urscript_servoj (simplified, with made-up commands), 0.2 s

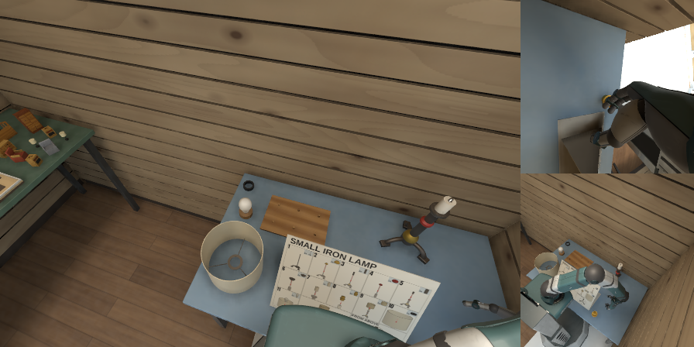R joints 57 43 108 51 77, 300 -301 942, 26 67 -69, -69 -37 -62, 51, tips 15 14 125, 23 80 126, 6 80 125. Torso joints 742. Base. Camera 12 197 1693, 60 20 -78, 32 -95 0
servoj([0.9916, 0.7442, 1.8862, 0.8919, 1.3523])
rq_move(119)
set_thumb([0.015, 0.014, 0.125])
set_index([0.023, 0.080, 0.126])
set_middle([0.006, 0.080, 0.125])
set_torso([0.742])
set_base([0.000, 0.000, 0.0000])

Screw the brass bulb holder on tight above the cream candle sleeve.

servoj([1.0694, 0.8514, 1.8575, 1.0151, 1.6022])
set_thumb([0.015, 0.013, 0.125])
set_base([0.000, 0.000, 0.0001])
